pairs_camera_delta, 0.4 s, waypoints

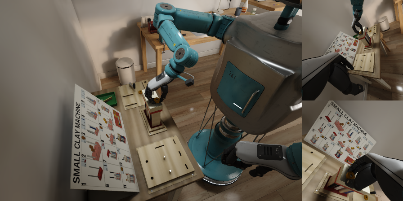R 27 -3 656, 3 69 72, -100 8 -3, 20, tips 15 30 124, 25 64 126, 7 66 125. L 234 176 395, 3 69 72, 90 30 -32, 35, tips 15 -12 125, 15 -81 126, 7 -43 74. Base. Camera 667, -3 -69 -72

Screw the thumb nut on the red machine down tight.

R: position x=-2 y=-1 z=+1 rotation rx=+2.1 ry=+37.3 rz=+39.7 grip=-15 thumb thumb_x=+2 thumb_y=+15 thumb_z=-4 index index_x=-2 index_y=-8 index_z=-2 middle middle_x=-1 middle_y=-6 middle_z=-2 | L: position x=+0 y=+0 z=+0 rotation rx=+0.1 ry=+0.0 rz=+0.0 grip=+1 thumb thumb_x=+0 thumb_y=+0 thumb_z=+0 index index_x=+0 index_y=+0 index_z=+0 middle middle_x=+0 middle_y=+0 middle_z=+0 | base forward=+0 left=+0 turn_left=+0.0
